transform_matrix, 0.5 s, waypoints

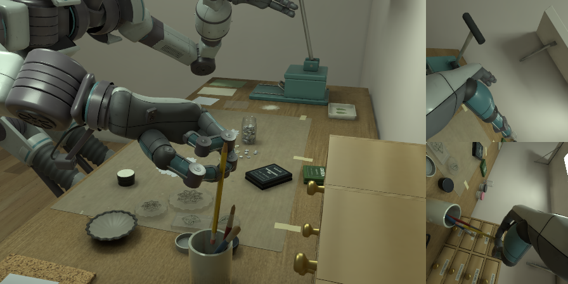R 769 -690 217, 84 -39 -38, 44 90 5, 0, tips 24 47 133, 28 67 135, 9 56 81. L 683 209 364, 62 -76 -20, -71 -65 26, 119, tips 21 13 152, 30 -130 154, 6 -130 154. Camera 885 -1115 451, -27 88 -39, 96 30 0
right matrix: -0.317 0.436 0.842 0.769 0.210 0.898 -0.386 -0.690 -0.925 0.055 -0.377 0.217; gripper: 0.000; thumb: 0.024 0.047 0.133; index: 0.028 0.067 0.135; middle: 0.009 0.056 0.081
left matrix: 0.324 -0.711 0.625 0.683 0.022 -0.654 -0.756 0.209 0.946 0.259 -0.196 0.364; gripper: 0.119; thumb: 0.021 0.013 0.152; index: 0.030 -0.130 0.154; middle: 0.006 -0.130 0.154

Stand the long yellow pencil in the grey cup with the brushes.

right matrix: -0.328 0.437 0.838 0.753 0.211 0.898 -0.386 -0.683 -0.921 0.050 -0.386 0.158; gripper: 0.001; thumb: 0.024 0.049 0.132; index: 0.029 0.063 0.133; middle: 0.009 0.055 0.082
left matrix: 0.324 -0.710 0.625 0.683 0.023 -0.654 -0.756 0.209 0.946 0.259 -0.196 0.364
